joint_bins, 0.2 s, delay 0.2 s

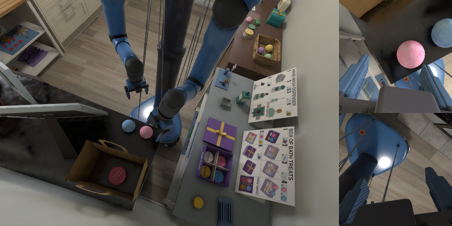R joints -43 -23 135 0 -112 0, 226 -79 233, 0 0 -100, 68 -73 0, 94. L joints -14 0 132 8 -113 -22, 429 101 332, 28 -19 -94, -64 -77 -3, 84. Torso joints 817. Base. Camera 651 167 1003, -44 -4 -90, -33 94 12

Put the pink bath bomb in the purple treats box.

128 128 128 128 128 128 255 124 128 118 129 131 124 228 128 128 128 128
